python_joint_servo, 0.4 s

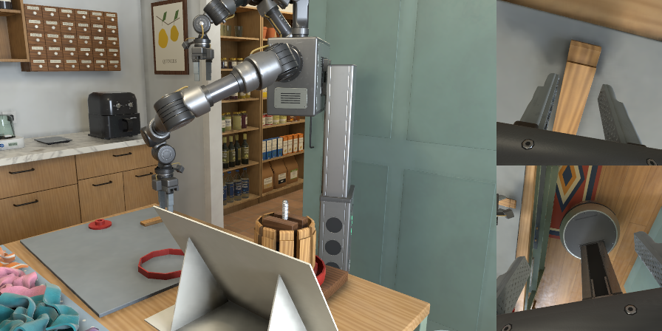R joints 149 -7 -130 100 -31 50 -157, 448 -9 522, 0 0 -100, 0 -100 0, 110. L joints 62 39 -92 87 -67 -20 14, 480 293 55, 0 0 -100, -87 49 0, 43. Torso joints 909. Base. Camera -261 1642 563, 29 -93 -22, -95 -30 0
right.servo_j([2.601, -0.126, -2.275, 1.742, -0.542, 0.877, -2.749])
right.gripper.move(0.110)
left.servo_j([1.074, 0.686, -1.609, 1.510, -1.170, -0.344, 0.245])
left.gripper.move(0.043)
torso.move(0.909)
base.move(0.000, 0.000, 0.000)

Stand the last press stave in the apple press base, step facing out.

left.servo_j([1.046, 0.669, -1.618, 1.461, -1.129, -0.349, 0.206])
